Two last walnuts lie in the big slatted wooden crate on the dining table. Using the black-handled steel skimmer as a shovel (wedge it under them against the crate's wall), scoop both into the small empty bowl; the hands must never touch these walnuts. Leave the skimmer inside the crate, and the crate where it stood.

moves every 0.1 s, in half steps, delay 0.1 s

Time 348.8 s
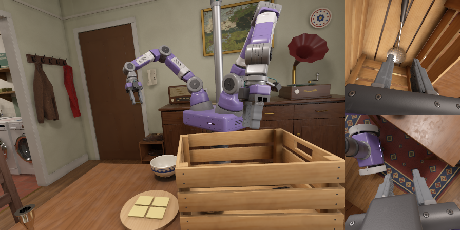C510 R447526521520593469416500446040e491447583 L564540393482598488514490401034e606441451

L512434526
L510456518
L507476510
hold
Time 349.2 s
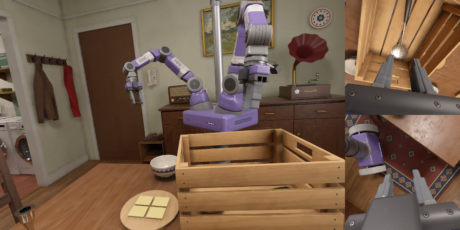C510 R447526521520593469416500446040e491447583 L566527398482598488514490401034e596432466

hold
hold
hold
hold
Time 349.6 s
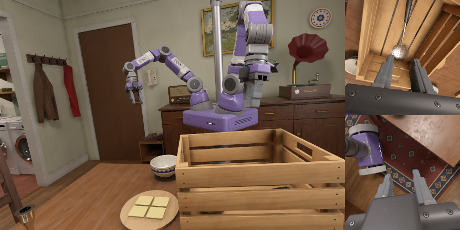C510 R447526521520593469416500446040e491447583 L567527398482598488514491401034e595431467

hold
hold
hold
hold
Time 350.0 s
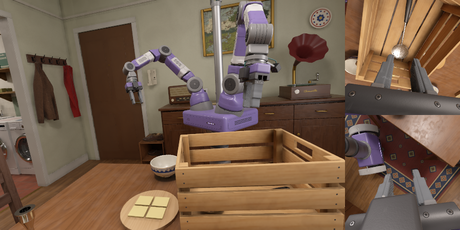C510 R447526521520593469416500446040e491447583 L567527398482598488514490401034e595431467

done
